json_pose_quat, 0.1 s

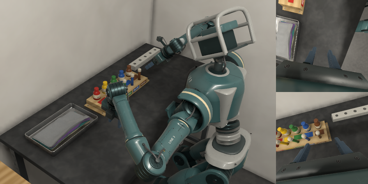R 438 -163 158, 65 -3 -76, -3 -100 1, 83. L 307 361 171, 17 -20 -96, -98 1 -18, 38. Base. Camera -274 1147 1031, 42 -69 -58, -84 -54 4
{"right": {"position": [0.438, -0.163, 0.158], "rotation": [0.009, 0.938, -0.015, 0.346], "gripper": 0.083}, "left": {"position": [0.307, 0.361, 0.171], "rotation": [0.008, 0.692, -0.709, 0.134], "gripper": 0.038}, "base": [0.000, 0.000, 0.000]}

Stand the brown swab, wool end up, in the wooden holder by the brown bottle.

{"right": {"position": [0.433, -0.170, 0.180], "rotation": [0.007, 0.947, -0.015, 0.321], "gripper": 0.088}}
